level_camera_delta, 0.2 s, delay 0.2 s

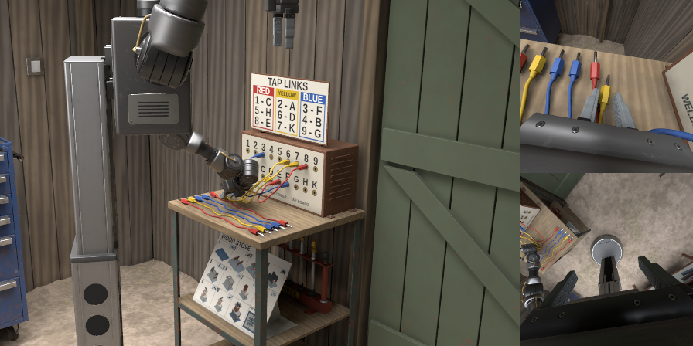R 60 66 1543, 0 100 0, 21 0 -98, 110. L -120 690 2242, -43 64 64, 83 0 55, 26. Base. Camera 1510, 0 26 97, 100 -2 0

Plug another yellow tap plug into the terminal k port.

R500500502500500500500 L500504500500500499476 B500500500
